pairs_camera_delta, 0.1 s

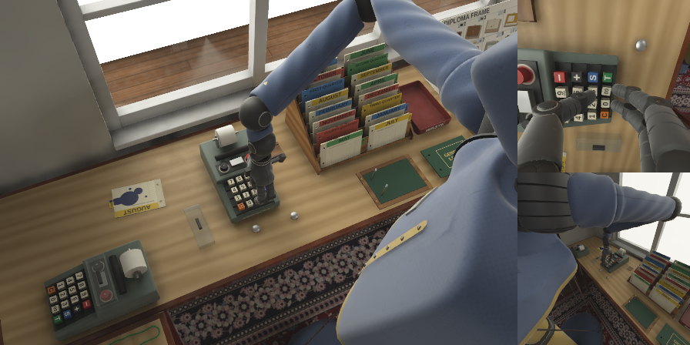R 0 60 1448, -4 55 84, 41 77 -48, 26, tips 0 -25 177, 15 23 178, -15 23 178. Base. Camera 1357, 3 -54 -84

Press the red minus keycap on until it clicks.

position x=+1 y=-25 z=+10 rotation rx=+0.0 ry=+0.0 rz=+0.1 grip=+1 thumb thumb_x=+0 thumb_y=+0 thumb_z=+0 index index_x=+0 index_y=+0 index_z=+0 middle middle_x=+0 middle_y=+0 middle_z=+0 | base forward=+0 left=+0 turn_left=+0.0
